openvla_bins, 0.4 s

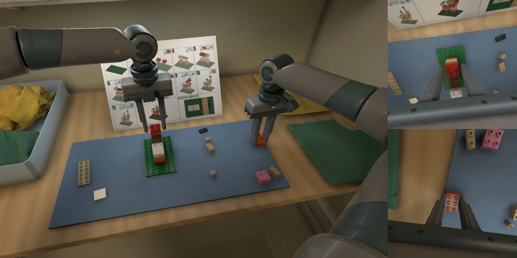R 223 34 790, 1 74 67, -96 19 -20, 31. L -121 -9 719, 2 74 68, 98 -16 14, 44. Camera 585, -1 -74 -67

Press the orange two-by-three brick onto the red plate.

112 110 111 127 128 128 41 121 111 109 128 137 136 87
